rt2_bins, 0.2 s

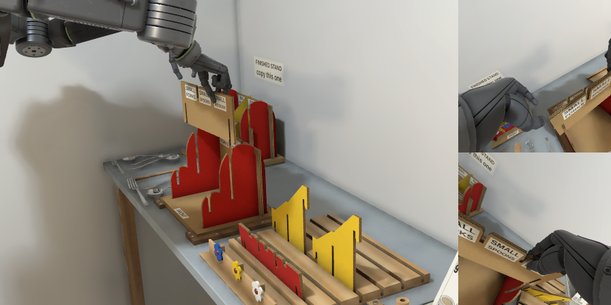R 573 -124 290, 9 -1 -100, 96 -27 9, 0, tips 12 33 105, 23 44 106, 6 47 106, -9 36 47, -18 35 43. L 608 65 318, -5 -29 -95, -98 18 0, 14, tips 12 -21 105, 13 -58 105, 6 -36 62, -9 -34 56, -18 -33 50. Base. Camera -193 -1320 612, 53 79 -31, 82 -57 -6

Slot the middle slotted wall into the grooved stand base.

0 127 128 128 128 126 118 255 129 128 127 128 128 128 128 128 128 128 128 128 128 128 128 127 120 120 128 128 128 212 128 128 128 128 128 128 128 128 128 128 128 128 128 128 128 128 128 128
